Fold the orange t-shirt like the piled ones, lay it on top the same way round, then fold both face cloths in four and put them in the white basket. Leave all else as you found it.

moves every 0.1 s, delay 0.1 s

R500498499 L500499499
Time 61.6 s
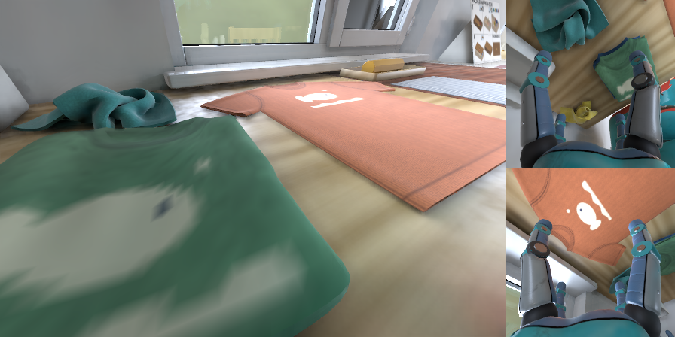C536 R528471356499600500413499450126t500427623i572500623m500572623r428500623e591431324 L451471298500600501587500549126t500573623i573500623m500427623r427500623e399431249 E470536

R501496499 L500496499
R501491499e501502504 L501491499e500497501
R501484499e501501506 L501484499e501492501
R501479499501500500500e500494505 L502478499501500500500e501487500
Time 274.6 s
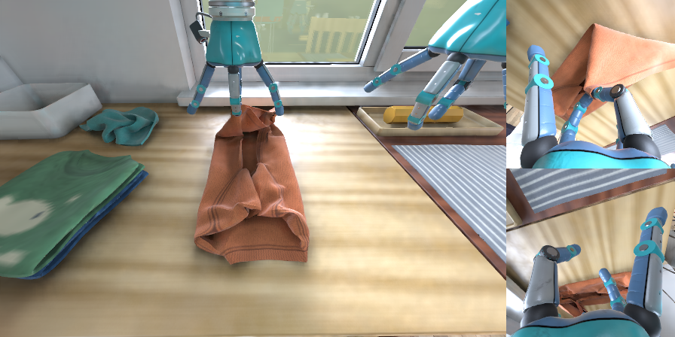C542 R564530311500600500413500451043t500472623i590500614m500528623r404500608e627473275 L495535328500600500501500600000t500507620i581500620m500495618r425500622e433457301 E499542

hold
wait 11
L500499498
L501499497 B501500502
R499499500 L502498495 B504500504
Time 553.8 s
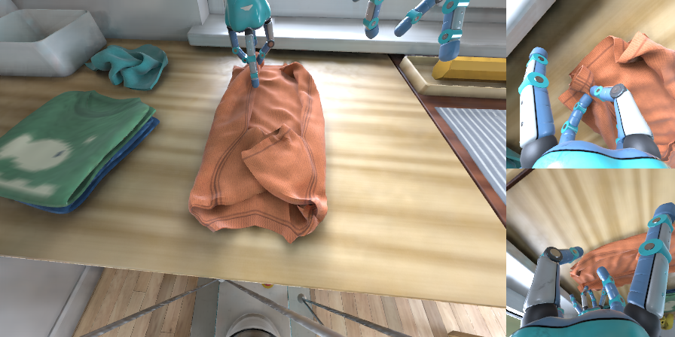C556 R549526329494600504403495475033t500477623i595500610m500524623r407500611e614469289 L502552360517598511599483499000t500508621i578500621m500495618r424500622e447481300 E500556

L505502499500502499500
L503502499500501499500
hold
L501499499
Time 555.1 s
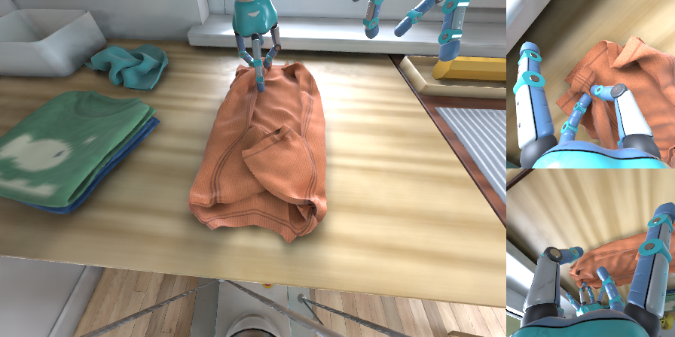C556 R549526329494600504403495475033t500477623i595500610m500524623r407500611e614469289 L506553360519598511598482496004t500510621i588500615m500493620r415500617e452482299 E500556

L506499499t500508501i506500495m500489502
L507498499t500503501m500495501
L507497498t500501500m500498500
L506497498
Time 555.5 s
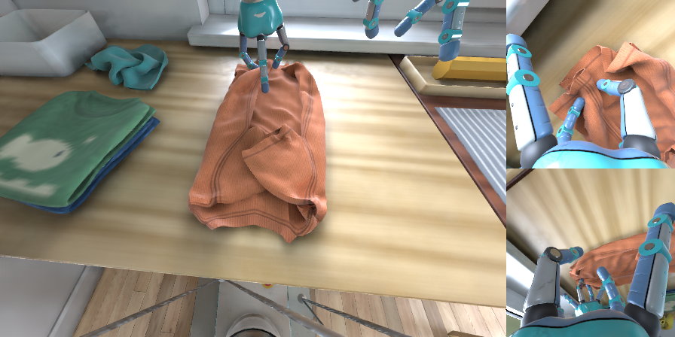C556 R549526329494600504403495475033t500477623i595500610m500524623r407500611e614469289 L508554359519598511598482496030t500522623i595500609m500478623r404500608e456483297 E500556

L504498499
hold
hold
hold
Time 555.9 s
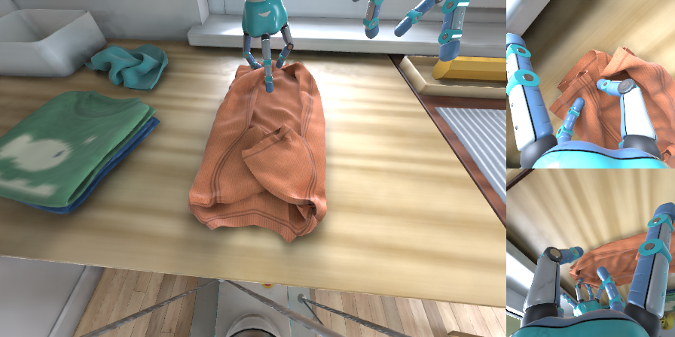C556 R549526329494600504403495475033t500477623i595500610m500524623r407500611e614469289 L510553359519598510598482496030t500521623i596500609m500478623r404500608e459483296 E500556

hold
L501492499
L501485498
L500479497
L498476495499499501500t500501500
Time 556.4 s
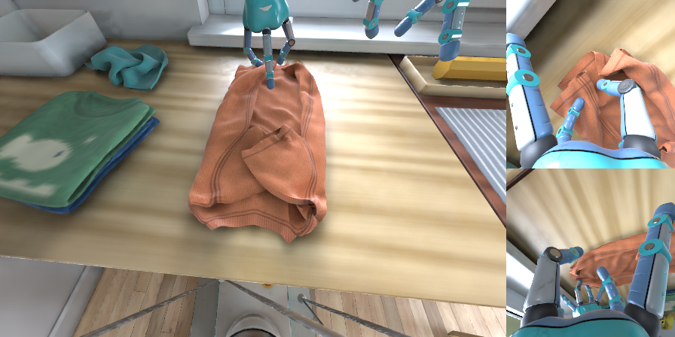C556 R549526329494600504403495475033t500477623i595500610m500524623r407500611e614469289 L510550359519598511598482496030t500521623i596500609m500478623r404500608e457481297 E500556

L492473492498497502500
L484472488498495503500
L474474485498495503500
L470476482497495503500
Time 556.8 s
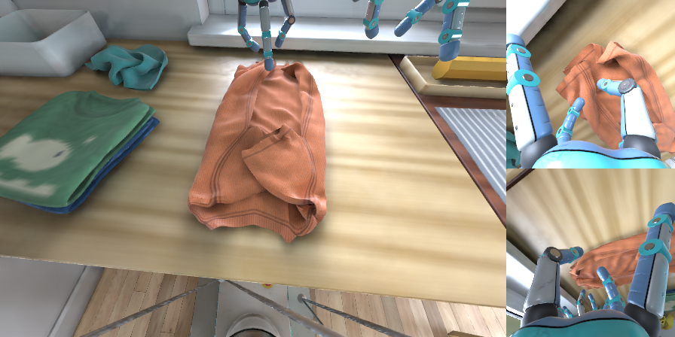C556 R549526329494600504403495475033t500477623i595500610m500524623r407500611e614469289 L507540356516598510599484500031t500522623i596500609m500478623r404500608e446474302 E500556

L470480480497493503500
L472483480497492502500t500501500m500499500
L472485480497492501500
L472486480497491501500
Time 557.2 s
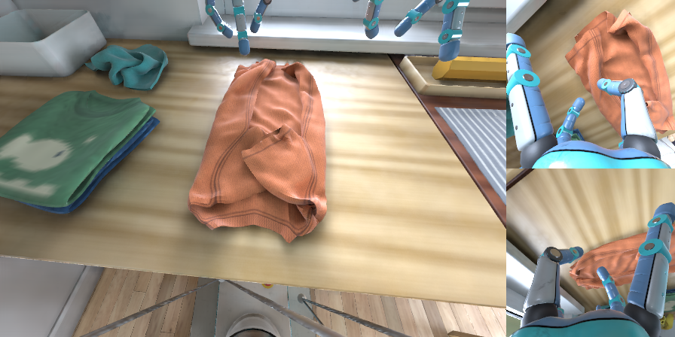C556 R549526329494600504403495475033t500477623i595500610m500524623r407500611e614469289 L494531348511599508599488510032t500522623i596500609m500478623r404500608e428466305 E500556

L472487479497490501500
L472488478497490500500
L472490477497490500500
L471491476497490501500
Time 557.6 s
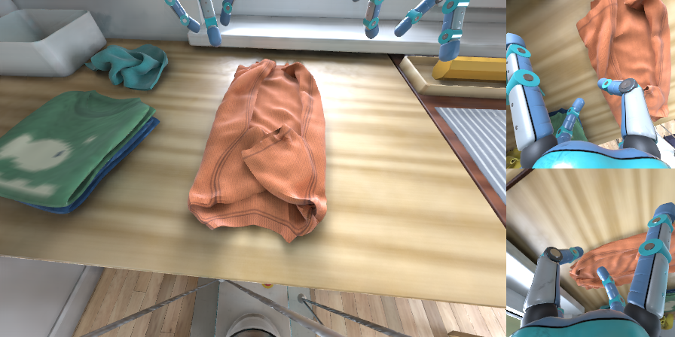C556 R549526329494600504403495475033t500477623i595500610m500524623r407500611e614469289 L481526339509599506596490525033t500523623i596500609m500477623r404500608e413461303 E500556

L474493478498492501500
L477495481498493501500
L482497484498494501500
L487498488498496500500
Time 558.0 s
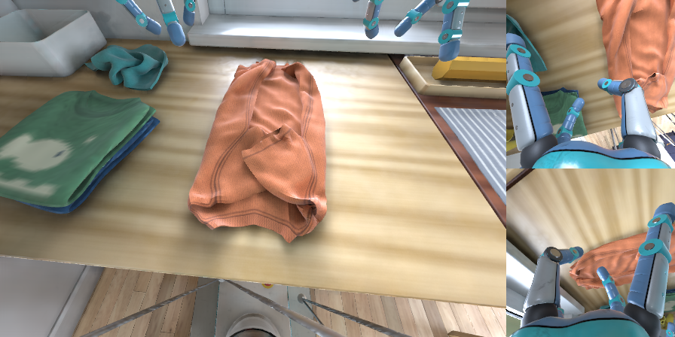C556 R549526330494600504403495475033t500477623i595500610m500524623r407500611e614469289 L470524330508600504592491537033t500523623i596500609m500477623r404500608e401458299 E500556

L493499493499498500500
hold
hold
hold
